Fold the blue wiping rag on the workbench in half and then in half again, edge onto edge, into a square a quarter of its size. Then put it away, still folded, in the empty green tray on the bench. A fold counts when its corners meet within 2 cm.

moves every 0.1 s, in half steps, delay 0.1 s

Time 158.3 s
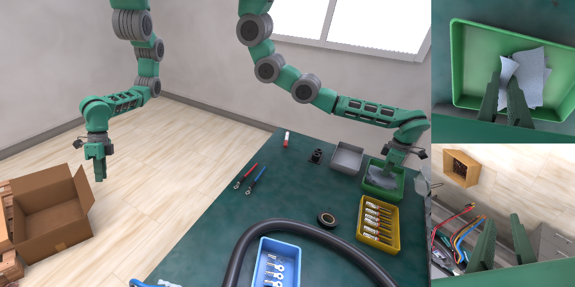C535 R405658405502591458496542591025e425616523 L674668433500600500439500421013e592596480

L485420473
L479410470
L473406471
L463410476
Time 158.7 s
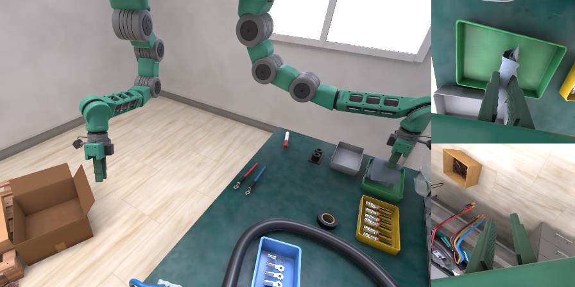C535 R405658405502591458496542591025e425616523 L670651428501600500439500421013e590593478

L448422484
L435438491
L428466500
L430480504
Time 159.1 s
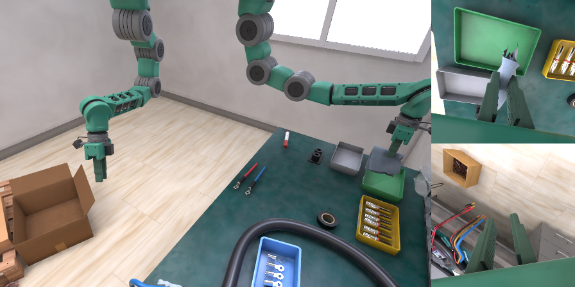C535 R405658405502591458496542591025e425616523 L659638425501600499439500421013e582594479

L454494505
L480498502
hold
hold
